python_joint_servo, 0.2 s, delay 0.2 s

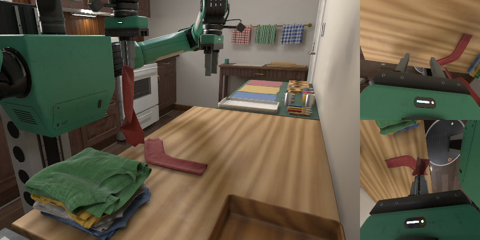R joints 130 21 -89 118 -50 86 7, 340 -3 282, 0 0 -100, -100 1 0, 3. L joints 110 54 -85 113 110 -105 62, 492 260 239, 0 -1 -100, 0 -100 1, 56. Torso joints 502. Base. Camera 773 -576 352, -41 85 -32, 90 43 -1
right.servo_j([2.266, 0.365, -1.553, 2.068, -0.873, 1.494, 0.117])
right.gripper.move(0.003)
left.servo_j([1.917, 0.951, -1.478, 1.972, 1.915, -1.827, 1.080])
left.gripper.move(0.056)
torso.move(0.502)
base.move(0.000, 0.000, 0.000)

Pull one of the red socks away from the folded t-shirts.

right.gripper.move(0.000)
